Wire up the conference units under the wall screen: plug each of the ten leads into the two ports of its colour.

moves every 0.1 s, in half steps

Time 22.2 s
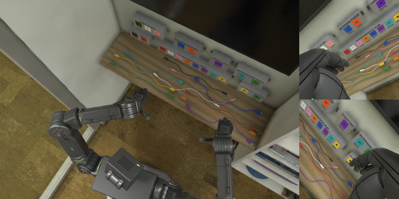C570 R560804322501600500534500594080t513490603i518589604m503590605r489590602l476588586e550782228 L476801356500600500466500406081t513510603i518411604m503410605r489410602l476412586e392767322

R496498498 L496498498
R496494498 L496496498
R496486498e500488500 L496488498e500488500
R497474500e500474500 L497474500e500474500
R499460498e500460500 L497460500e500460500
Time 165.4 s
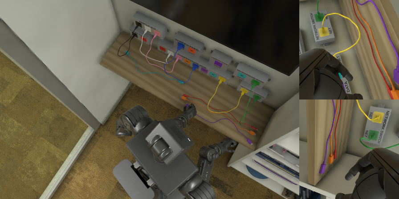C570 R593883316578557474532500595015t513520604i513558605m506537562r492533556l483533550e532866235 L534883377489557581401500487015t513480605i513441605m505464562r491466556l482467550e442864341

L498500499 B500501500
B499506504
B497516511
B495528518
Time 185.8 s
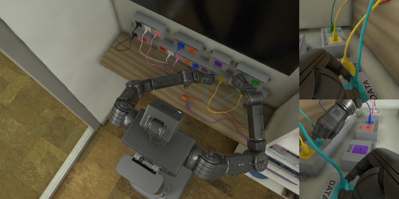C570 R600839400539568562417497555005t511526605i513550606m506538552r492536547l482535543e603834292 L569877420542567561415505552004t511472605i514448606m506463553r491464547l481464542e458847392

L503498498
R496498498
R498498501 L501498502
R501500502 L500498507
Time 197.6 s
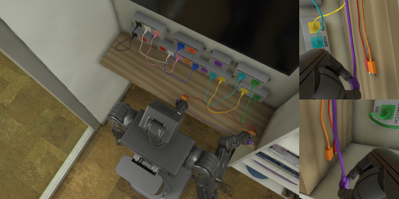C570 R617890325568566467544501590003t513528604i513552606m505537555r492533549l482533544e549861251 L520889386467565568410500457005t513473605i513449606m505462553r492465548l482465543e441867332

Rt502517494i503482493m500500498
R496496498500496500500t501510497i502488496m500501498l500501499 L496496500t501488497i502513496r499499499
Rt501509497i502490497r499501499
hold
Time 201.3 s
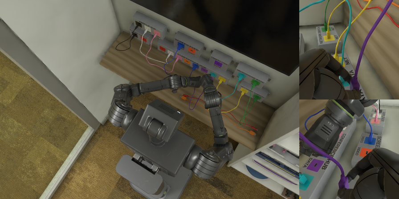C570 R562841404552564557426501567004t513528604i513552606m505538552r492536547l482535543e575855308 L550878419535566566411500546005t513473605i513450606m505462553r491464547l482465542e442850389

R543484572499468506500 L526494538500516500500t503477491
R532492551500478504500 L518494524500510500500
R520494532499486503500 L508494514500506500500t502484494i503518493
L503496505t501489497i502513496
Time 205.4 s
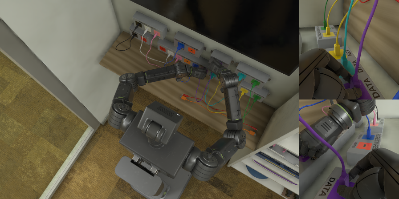C570 R572839420537570561413503550001t517532603i513554606m505538552r492536547l482536543e585841321 L557876429539569561417498556004t515472604i514449607m505462553r491464547l482465542e451839399

hold
hold
Lt500470485i506534481
R510504505499496498500i506467483 L504502510t500469485
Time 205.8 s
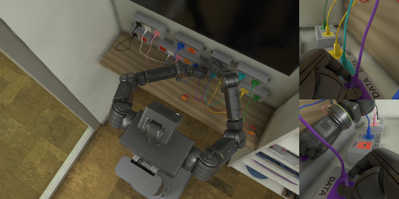C570 R572839421537570561413503550002t517531603i513554606m505538552r492536547l482536543e586841321 L558877429539569561417498556004t515472604i514449607m505462553r491464547l482465542e452839399

R509504499498490497500t498526487 L500502504502498499500i506535480
R508504497500490496500 L499502503
R508502497501492497500
R509502504 L503502508
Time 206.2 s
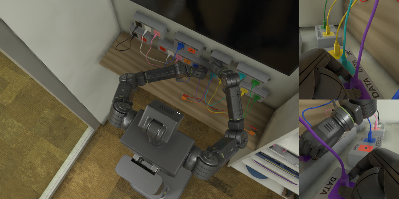C570 R572839420534570563410504544002t514531603i513554606m505538552r492536547l482536543e587840320 L558877429539569561417498556004t514472604i514449607m505462553r491464547l482465542e451840399

R513502509 L506502513
R518504517 L508502521
R524506523 L511504526
R525508525 L513506528
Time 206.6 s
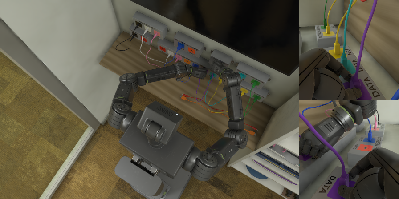C570 R573839421534570563410504544002t515531603i513554606m505538552r492536547l482536543e587839321 L558876430539569561417498556004t515472604i514449607m505462553r491464547l482465542e452839399

Rt502526486i507466482 Lt502469484i506535480
L510506524
hold
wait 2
R515506512 L508506516
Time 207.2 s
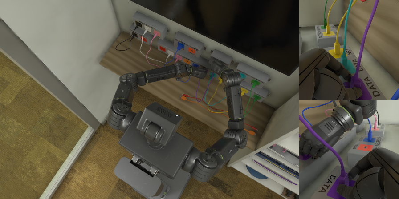C570 R573839421534570563410504543001t517532603i513554606m505538552r492536547l482536543e587839322 L558876430540569561417498556004t516471604i514449607m505462553r491464547l482465542e453839399

R509504506 L505504511
R504504500 L502502503
R499502494t499520491i504473488 L501500497t501476490i504528487
R499502494500500500500t500507498i501490498 L500500496500498500500t500491497i501510497
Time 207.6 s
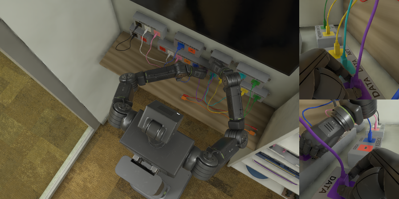C570 R573839421534570563410504544002t516531603i513554606m505538552r492536547l482536543e587840320 L558876430539569561417498556004t515472604i514449607m505462553r491464547l482465542e451840399

R499500494t501500500i500501500 Lt501500500i500499500
R501500494t501500500i499502500 Lt501501500i500498500
R500500496t501499499 L498498497502498499500t501501500i500498500
R495494492503506501500t501498499i500501499 L496494493501496497500t501501500i500498500
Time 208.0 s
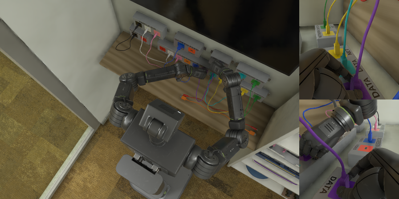C570 R573839420534570563410504543005t516530604i513557606m505538552r492536547l482536543e587840320 L558877429539569561417498555008t515474605i514447607m505462553r491464547l482465542e450840399

R489486483507514500500t500495500i500503499m500500502r500499501l500499501 L492488486502496496500t500504499i500494499m500500501r500501501l500501501
R484476463513522499500t498494501m500499505r500500503l500498504 L482480476504492495500t499507500i499494499m500501505l501502502
R481472439520528497500t497495502i500501500r500499504l500499503 L472476466507490493500t498505500i499496499r500502505l500501503
R484478411524528492500t497496501i500499500m500500505r500497504l501499504e492548427 L457480454513486490500t498501500i499499499m500500505l501501505
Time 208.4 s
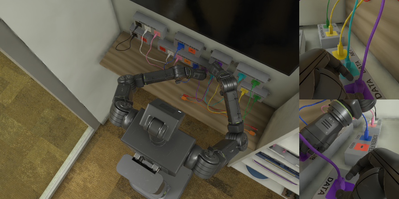C570 R571836415541566563415502553012t515524604i513559605m505537556r492536550l481534546e587844315 L555874426538566564414499552016t514480604i513441606m505463556r491465549l482466544e447843396

R491490388523526488500i500498500m500500505r500498504l500500502e491552402 L447486446517486489500i499501500m500500505
R491508376521524485500m500500502r500499504e486554386 L440492438519484488500i500501500m500500502l500500503
R486528376517526485500t499499500m500500502l500500501 L436496436520484490500m500500502r500500502
R474556391511528488500m500500502 L437500433518480491500m500500502l500501502
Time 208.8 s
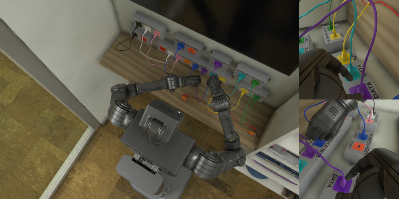C570 R570836396556553564425500566013t513522604i513558605m506537560r492534554l481534548e584853297 L545872417536557574410500544014t513479604i513442606m506463560r491466552l482466548e436851385

R463578403506532491500r500500501l501499502 L440502431516478495500
R454594411506534494500 L444504429512474497500r500500502l501500501
R449600414504534495500 L447506427509470499500
R449602414503534493500 L449506426506468499500
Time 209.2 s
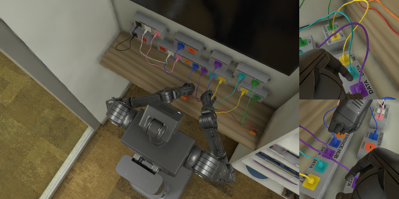C570 R563851379569548554439499579013t513521604i513558605m506537562r492534555l482533550e570862276 L535872405526550582405500530014t513479604i513442605m506463562r491466555l482467550e429859369

R453600414501536494500 L450506423506468499500
R470594418501536497500 L450506423506468499500
R493584422500538500500t500497500i500503500 L451508425504468500500
R534570429500540504500 L460510436504468500500
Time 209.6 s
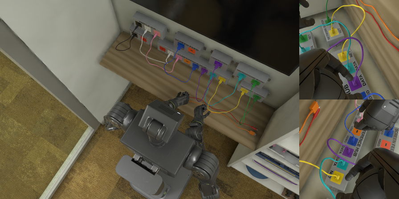C570 R558867365579547538457499590014t513521604i513558605m506537562r492534555l482533550e550863258 L526873393511547587401500512014t513479604i513442605m506463562r491466555l482467550e426864347

R569558433499544510500t500497500 L468516449503468501500t500503500i500497500
R591552438499546513500 L489524474497468499500
R602550441498548515500 L503534498492470498500
R603548443498548515500 L514540515489470497500e551512480
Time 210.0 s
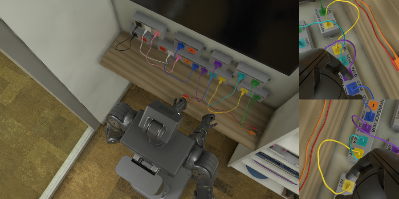C570 R571877353583553517482497598018t513518604i513561605m506537562r492534555l482533550e545860249 L522877387494548587400501493018t513482604i513439605m506463562r491466555l482467550e429865332

R605548441499548513500 L518544522489470497500e551512506
R603546443499548513500 L519544523489470497500e552512522
R605546441499548513500 L519542523489470497500e551510525
R605546441499548513500 L518542524489472497500e553510517
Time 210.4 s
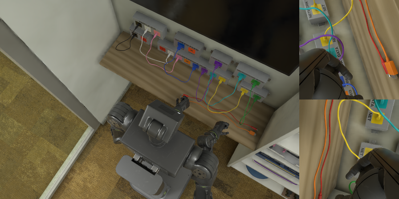C570 R587885343581559496507497600018t513518604i513561605m506537562r492534555l482533550e543859248 L524884390481554582403502477018t513482604i513439606m506463562r491466555l482467550e438867334

R606546448499548513500 L518542524488472496500e556506503
R607542468499544510500 L518542524488472496500e559504496
R612538494500540507500 L519540523488470496500
R617534526499536503500 L519542523489470497500
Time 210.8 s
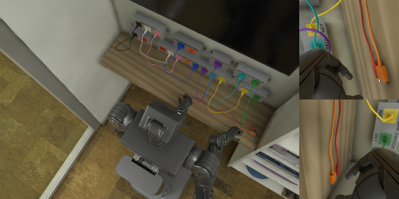C570 R605893334572564475533499594018t513518604i513561605m506537562r492534555l482533550e546862254 L527892394469559574408502460018t513482604i513439606m506463562r491466555l482467550e448868334

R615532548501532502500 L518540524491472496500e555500513
R598524552500524500500 L514534519491478496500e543500523
R574514543500516500500 L510524515493484497500e528500525
R542504526500510500500 L503514508496490498500e515500517
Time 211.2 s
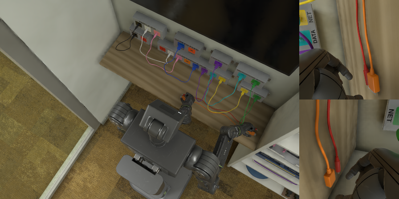C570 R624900340566565462550500587018t513518604i513561605m506537562r492534555l482533550e553866270 L530899398459564565416500446018t513482604i513439606m506463562r491466555l482467550e457868337

L498504501
hold
hold
R498498501
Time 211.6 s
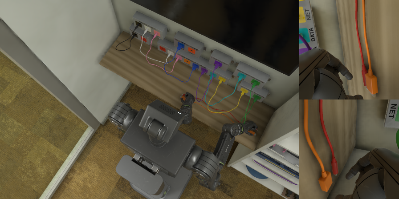C570 R628900342565565460552500585018t513518604i513561605m506537562r492534555l482533550e555866273 L530900398457565563418500443018t513482604i513439606m506463562r491466555l482467550e457868338

hold
hold
R498498501 L498500501
R499498503 L497500502
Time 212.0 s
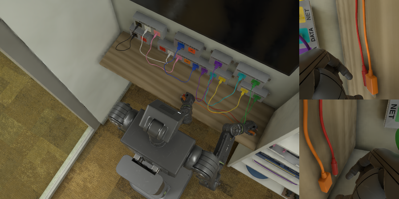C570 R628900343565565460552500585018t513518604i513561605m506537562r492534555l482533550e555866273 L530900399457565563418500443018t513482604i513439606m506463562r491466555l482467550e458868338

hold
R498498501
hold
hold
R496506498
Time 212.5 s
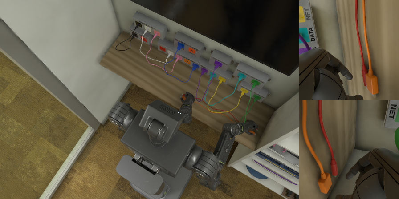C570 R628900343565565460552500585018t513518604i513561605m506537562r492534555l482533550e555866274 L530900399457565563418500443018t513482604i513439606m506463562r491466555l482467550e457868338

R494514499500498500500
R493528497
R495536496500498500500
R496536498
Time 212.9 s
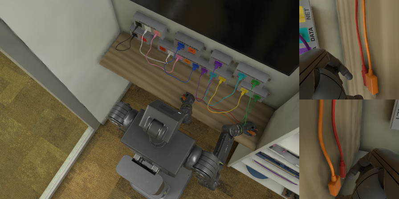C570 R627905343565565461552500586018t513518604i513561605m506537562r492534555l482533550e554866273 L530900399457565563418500443018t513482604i513439606m506463562r491466555l482467550e457868338

R496530498500498500500t500503500i500497500
R497520499t500506500i500495500
Ri500495500
R499504498500498500500t500505500i500495500
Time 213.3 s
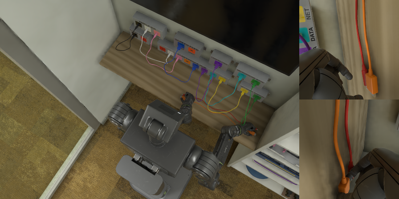C570 R627908343566565461551500586012t512522604i512557606m506537562r492534555l482533550e554866274 L530900399457565563418500443018t513482604i513439606m506463562r491466555l482467550e457868338

R499502498t501504500i501494500
Rt501504500i501493500
Rt501505500i501492499
Rt501504499i501493498
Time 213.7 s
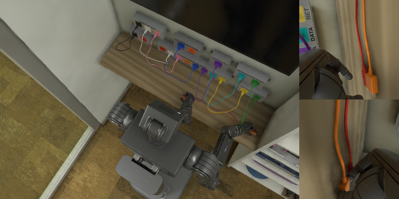C570 R627908343566565462550500587009t512525605i512555606m506537562r492534555l482533550e554866274 L530900399457565563418500443018t513482604i513439606m506463562r491466555l482467550e457868338

Rt502512496i503485495m500500498r500500498l500500499
Rt503519493i504478492m500500497l500500498
Rt503520492i504477491r500500497
Rt502520493i504477491m500500497l501500498
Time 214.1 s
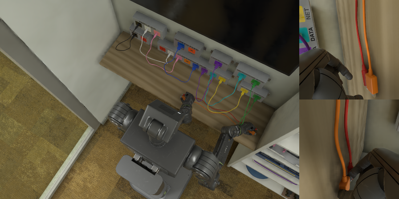C570 R627908343566565462550500587006t512527604i512554606m506537559r492534553l482533548e554866274 L530900399457565563418500443018t513482604i513439606m506463562r491466555l482467550e457868338

Rt502519493r500500498l501501498
Rm500500497r500500498
Rr500500498l500500498
hold
Rm500500498r500500498l500500498 L499500498500498500500t500497500i500503500
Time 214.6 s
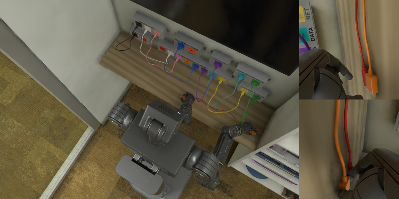C570 R627908343566565462550499587006t512527604i513555606m506537556r492533550l482533545e554866273 L530900399457565563418500443018t513482604i513439606m506463562r491466555l482467550e457868338

L507504496500492500500t500495500i500505500e514498510
L515512493500484500500i500505500e530496521
Rm500500498r500501498l500501499 L522522491500474500500t500496500i500506500e551492525
L527530490500470500500t500497500e563488525
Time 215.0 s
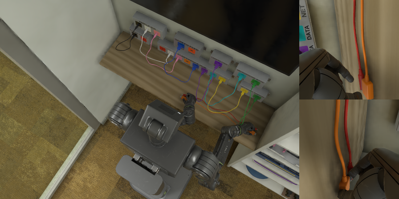C570 R627908343566565462550499587006t512527604i513554606m506537554r492534548l482534544e554866274 L533903398451565558424500435010t513477604i513445606m506463562r491466555l482467550e462867341

L521532492500474500500t499500500i500502499e553490524
L512532493t500494499i501507498e534492521
L502524496t500499500i500501500
Rm500501499r499501499l500501499 L499516498499496498500t501498500i500502500
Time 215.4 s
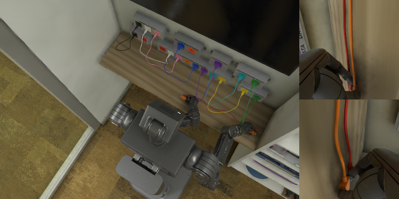C570 R627908343566565462550499587006t512527604i513554606m506537553r492534548l482535543e554866273 L535908397445565553430500428005t513474604i513450605m506463562r491466555l482467550e469866344

Lt501492498i501507498m500500498r500500499l500500499
Lt502484495i503515495m500500497r500500497l500500498
Lt502482493i503518492
L497504499498500501500i503516493m500500497l501500498
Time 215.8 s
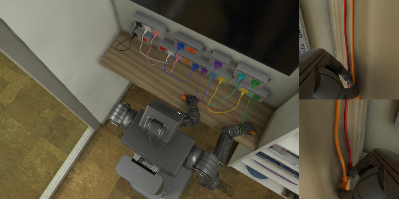C570 R627908343566565462550499587007t512527604i513554606m506538552r491535547l482535542e554866274 L535908397445565553431501427000t514467602i515453604m506463559r491466552l482467548e470866345

L497500495t501486495i502516493r500500498l501499498
L496496490m500500497r500500498
L494494483498502501500t501486494i502517492r500500498l500500498e493504481
L492498476t500489496i501515494m500500498l500500499e491504475
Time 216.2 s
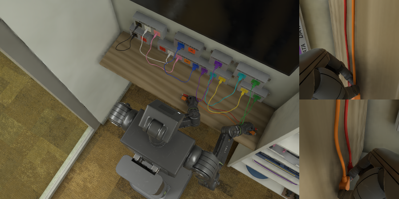C570 R627908343566565462550499587007t512527604i513554606m506538552r491535547l482535542e554866274 L535907396445565552431500428000t515467603i517453604m506463556r491466551l482466546e469866343

L493504478t499493497i499511495m500500501
L494510483500500500500t497501500i496502499m500500504r500500502l501501502
Lt496506501i495495500m500500505r500499504l501502503
L498504497t498507502i498493501m500500505
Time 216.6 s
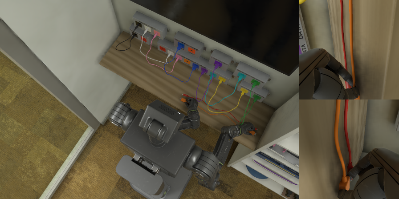C570 R627908343566565462550499587007t512527604i513554606m506538552r491535547l482535542e554866274 L534908393445565553431500428000t513470604i514452604m506463560r492466553l482468548e469866341

L497498499t499506501i498493501m500501503r500499503
L497490499t500503501i499493502m500500502r500500502l500500501
L489474505i499495501e490502487
L481458507t501502500i500497500e482504483
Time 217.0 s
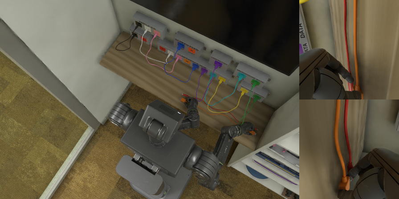C570 R627908343566565462550500587007t512527604i513554606m506538552r491535547l482535542e554866273 L534907393445565552431500428008t512475605i513445606m506463563r492466555l482468549e468866340

L474456511500502500500t500507500i500494500l500499501e476506484
L472464513e476504492
L480480510i500496500e483502496
L489490505
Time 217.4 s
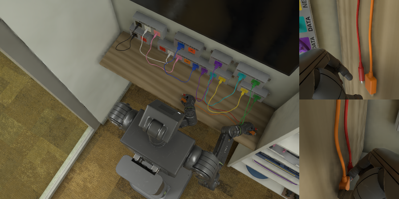C570 R627908343566565462550500587007t512527604i513554606m506538552r491535547l482535542e554866274 L530900395446565553430500428017t512481605i513440606m506463563r492466555l482467550e464867338

hold
hold
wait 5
L499506498500502500500t501501500i500499500
L499514498500506500500e490502514
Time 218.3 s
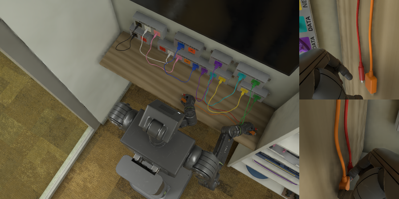C570 R627908343566565462550499587007t512527604i513554606m506538552r491535547l482535542e554866274 L530900395446565553430500429018t513482605i513439606m506463563r492466555l482467550e464867338

L497528499500510500500t500501500e483504525
Rt504519493i504477491r500501500 L497536502500510500500e483504525
L498538501500508500500
L497532499t500496500i500504500
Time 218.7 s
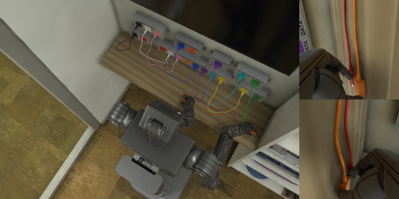C570 R627908343566565462550500587007t512527604i512554606m506538552r491536547l482535542e554867273 L530906396448565556426500432019t513483605i513439606m506463563r492466555l482467550e461868341

L499522498t500494500i500506500
R498502497500498500500 Lt500494500i500506500
L499504498t500495500i500506500
Lt501495500i501507500
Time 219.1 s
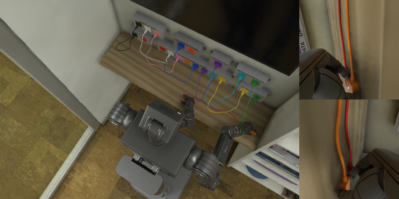C570 R627908343567565463549499587007t512527604i513554606m506538552r491536547l482535542e554866273 L530908396449565557426500433011t512477605i512443606m506463563r492466555l482467550e461868342

Lt501494500i501508500
Lt501499500i501508499
R498500497 L496502500t501492497i502513496m500500499l500500499
R497496495 L494498499t502484494i503520492m500500497r500500497l500500498
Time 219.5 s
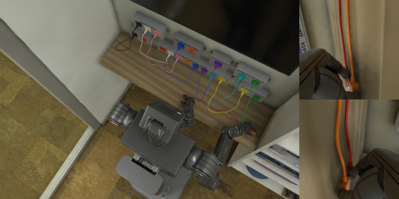C570 R627908343567565463549499587007t512527604i513554606m506538552r491536547l482535542e554866273 L530908396449565557426500433009t512475605i512445606m506463562r492466555l482467550e461868342

R494484490 L490486495t503477492i505525490l501500498
R488468481500498500500 L482470490t503477492i504522491m500500497l501500498e482502478
R474444467500494500500t501513496i503483494 L469446481499504498500t502483494i502515495m500500497r500500498l501499498e471502454
R462428451500490500500t499508498i501488497 L458430474499506498500t502489497i502509498r500500498e458500441
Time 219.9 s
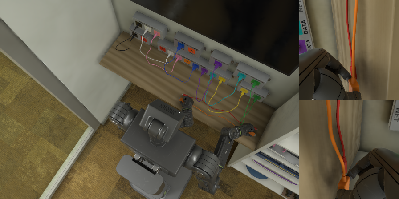C570 R626904340567565464548500588007t514526604i513554606m506538552r491536547l482535542e553866269 L528904394449565556425500433008t512475605i513447605m506463559r492466552l483467547e458868338

R448424436501484502500t499509497i501487496 L449422468500508500500t502486496i502512497m500500497r500500498l500500498e454498430
R443428427501480502500t500513496i502485495 L447426465500508500500t502484495i502514495r500500498l500500498e454494434
R449442437500482500500t501516495i503484494 L456442471t502482494i502517494m500500497r500500498e463494445
R462460455500486500500t501518494i503482493 L467460478500504500500t502480493i503519493r500500498l500500498e475494459
